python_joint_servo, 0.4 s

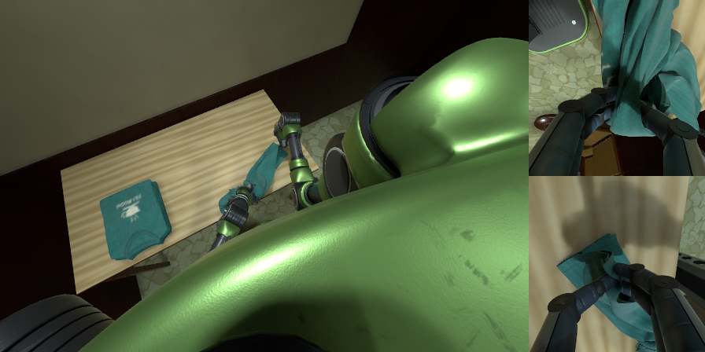R joints 24 4 90 10 -68 157, 473 -388 112, -22 1 -97, -97 6 22, 0, tips 0 -8 144, 12 4 146, -12 5 146. L joints -57 -19 105 -25 -33 -124, 301 -109 123, 5 -42 -90, 91 -34 21, 6, tips 0 19 144, 12 -3 147, -12 -4 146. Torso joints 795. Base. Camera 86 -27 975, 31 -19 -93, -52 -85 0
right.servo_j([0.425, 0.062, 1.564, 0.179, -1.182, 2.749])
right.gripper.move(0.000)
right.move_thumb(0.000, -0.008, 0.144)
right.move_index(0.012, 0.004, 0.146)
right.move_middle(-0.012, 0.005, 0.146)
left.servo_j([-0.990, -0.330, 1.837, -0.429, -0.583, -2.166])
left.gripper.move(0.006)
left.move_thumb(0.000, 0.019, 0.144)
left.move_index(0.012, -0.003, 0.147)
left.move_middle(-0.012, -0.004, 0.146)
torso.move(0.795)
base.move(0.000, 0.000, 0.000)

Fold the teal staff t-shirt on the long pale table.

right.servo_j([0.428, 0.060, 1.567, 0.181, -1.181, 2.746])
right.move_thumb(0.000, 0.018, 0.127)
right.move_index(0.012, -0.016, 0.134)
right.move_middle(-0.012, -0.016, 0.134)
left.servo_j([-1.011, -0.330, 1.854, -0.443, -0.592, -2.141])
left.gripper.move(0.000)
left.move_thumb(0.000, -0.009, 0.130)
left.move_index(0.012, 0.019, 0.134)
left.move_middle(-0.012, 0.018, 0.134)
base.move(-0.007, -0.004, -0.002)
